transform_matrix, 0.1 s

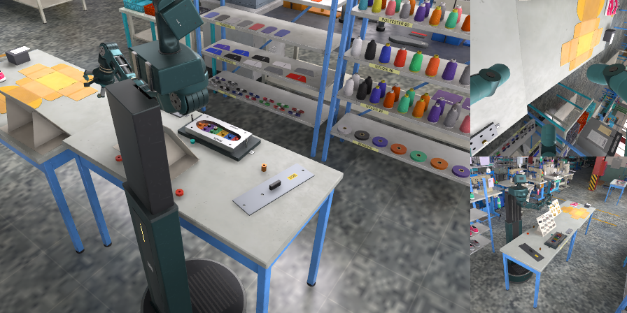R -20 677 331, -9 76 -64, 31 64 71, 90, tips 0 -54 152, 46 27 153, -46 27 152. Base. Camera -480 -1030 1204, 46 63 -62, 81 -59 -1
matrix: -0.947 0.308 -0.088 -0.020 0.137 0.636 0.759 0.677 0.290 0.707 -0.645 0.331; gripper: 0.090; thumb: 0.000 -0.054 0.152; index: 0.046 0.027 0.153; middle: -0.046 0.027 0.152
base: 0.000 0.000 0.000

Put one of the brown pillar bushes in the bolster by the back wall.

matrix: -0.775 0.613 -0.155 -0.057 0.392 0.659 0.642 0.647 0.496 0.437 -0.751 0.315; gripper: 0.091; index: 0.046 0.027 0.152
